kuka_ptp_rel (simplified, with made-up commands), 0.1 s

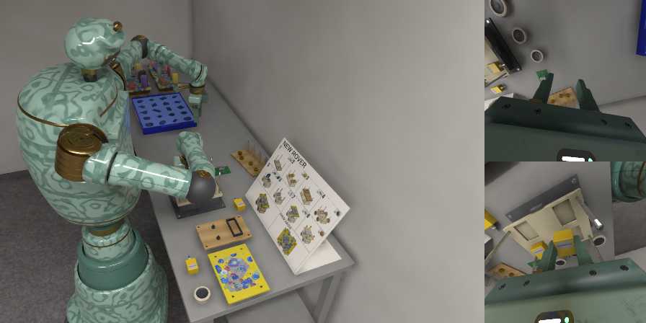R joints 78 10 -100 107 94 -84 30, 322 65 121, -4 22 -98, -100 -7 3, 33. L joints 106 79 -108 122 117 -99 57, 371 371 225, 1 0 -100, 26 96 0, 45. Torso joints 367. Base. Camera 326 -1008 1008, 15 79 -59, 99 -14 6

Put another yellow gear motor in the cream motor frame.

R: PTP_REL {A1 -0.80, A2 -1.07, A3 -0.25, A4 -0.75, A5 -0.74, A6 0.44, A7 -2.52}
R: GRIP(19.9)
